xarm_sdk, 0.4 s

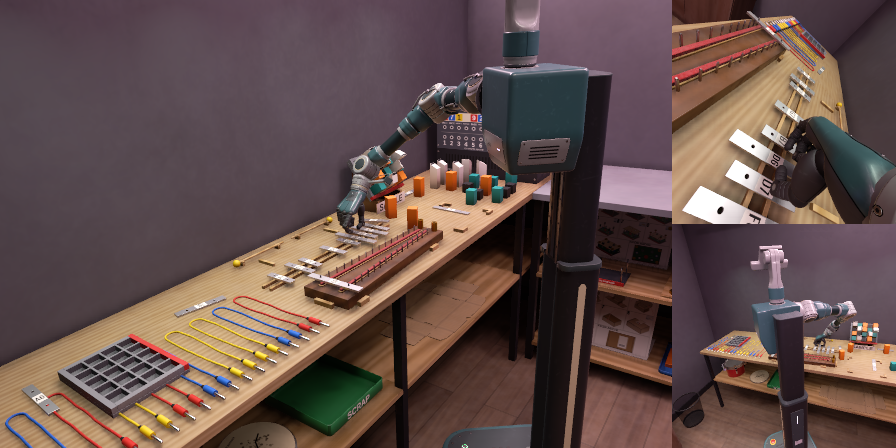R 416 -480 33, 0 1 -100, 65 76 0, 13, tips 17 27 106, 18 67 107, 6 44 74, -10 40 66, -21 39 60. Base. Camera 476 1201 670, 0 -94 -34, -100 2 -6
arm.set_servo_cartesian([415.6, -479.9, 33.0, 179.8, -0.3, 139.7])
arm.set_gripper_position(118)
arm.move_thumb(17.2, 27.1, 106.0)
arm.move_index(17.6, 67.3, 107.5)
arm.move_middle(6.4, 43.6, 74.2)
arm.move_ring(-9.7, 40.2, 65.7)
arm.move_little(-21.3, 39.1, 59.6)
base.move(0.0, 0.0, 0.0)

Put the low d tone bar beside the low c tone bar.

arm.set_servo_cartesian([412.5, -478.2, 18.4, 179.7, 0.3, 139.8])
arm.set_gripper_position(123)
arm.move_thumb(17.1, 27.1, 106.0)
arm.move_middle(6.4, 43.6, 74.3)
arm.move_ring(-9.7, 40.4, 65.7)
arm.move_little(-20.9, 39.1, 59.7)
